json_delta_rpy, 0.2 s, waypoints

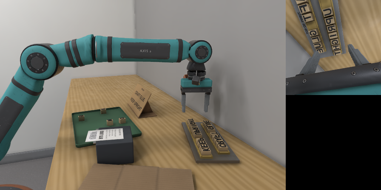R 900 -335 916, 0 0 -100, -88 47 0, 76. Base. Camera 376 -931 1191, 43 86 -27, 89 -45 -2

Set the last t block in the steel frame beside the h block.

{"arm": {"position": {"x": -18.4, "y": -52.1, "z": 41.3}, "rotation": {"roll": 0.0, "pitch": 0.1, "yaw": -0.1}, "grip": 1.00}}
